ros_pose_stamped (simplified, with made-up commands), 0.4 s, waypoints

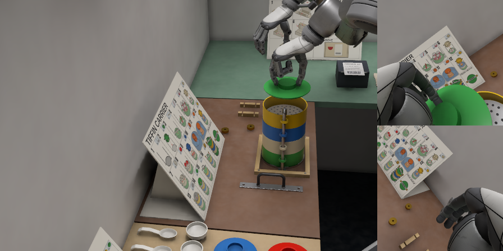R 607 -287 263, 0 0 -100, 90 43 0, 71, tips 12 8 134, 25 95 135, 7 95 135, -11 95 131. L 554 42 302, 0 0 -100, -100 -4 0, 31, tips 13 -17 134, 16 -80 135, 7 -49 67, -11 -47 60. Base. Camera 539 1319 950, 21 -82 -53, -98 -20 -7
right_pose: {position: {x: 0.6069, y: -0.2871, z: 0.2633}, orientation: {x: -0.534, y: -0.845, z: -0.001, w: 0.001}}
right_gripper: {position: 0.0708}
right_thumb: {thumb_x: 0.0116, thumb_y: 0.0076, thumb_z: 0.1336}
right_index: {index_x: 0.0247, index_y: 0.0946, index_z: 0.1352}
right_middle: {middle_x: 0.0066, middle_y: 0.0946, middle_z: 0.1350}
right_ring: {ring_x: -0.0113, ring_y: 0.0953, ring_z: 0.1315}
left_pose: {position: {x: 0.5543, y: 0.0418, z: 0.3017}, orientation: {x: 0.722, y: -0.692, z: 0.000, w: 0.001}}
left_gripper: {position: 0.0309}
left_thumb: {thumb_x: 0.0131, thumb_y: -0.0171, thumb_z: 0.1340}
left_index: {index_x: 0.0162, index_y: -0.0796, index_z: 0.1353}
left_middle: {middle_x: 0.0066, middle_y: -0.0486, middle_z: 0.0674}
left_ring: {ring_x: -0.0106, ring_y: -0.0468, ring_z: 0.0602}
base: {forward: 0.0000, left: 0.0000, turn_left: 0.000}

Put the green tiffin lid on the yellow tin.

right_pose: {position: {x: 0.6072, y: -0.2868, z: 0.2633}, orientation: {x: -0.534, y: -0.845, z: -0.001, w: 0.000}}
right_gripper: {position: 0.0712}
right_thumb: {thumb_x: 0.0117, thumb_y: 0.0073, thumb_z: 0.1336}
right_index: {index_x: 0.0250, index_y: 0.0953, index_z: 0.1351}
right_middle: {middle_x: 0.0066, middle_y: 0.0953, middle_z: 0.1352}
right_ring: {ring_x: -0.0113, ring_y: 0.0958, ring_z: 0.1314}
left_pose: {position: {x: 0.5628, y: 0.0024, z: 0.2501}, orientation: {x: 0.769, y: -0.639, z: 0.003, w: 0.000}}
left_gripper: {position: 0.0159}
left_thumb: {thumb_x: 0.0131, thumb_y: -0.0292, thumb_z: 0.1329}
left_index: {index_x: 0.0175, index_y: -0.0672, index_z: 0.1334}
left_middle: {middle_x: 0.0066, middle_y: -0.0478, middle_z: 0.0680}
left_ring: {ring_x: -0.0106, ring_y: -0.0469, ring_z: 0.0602}
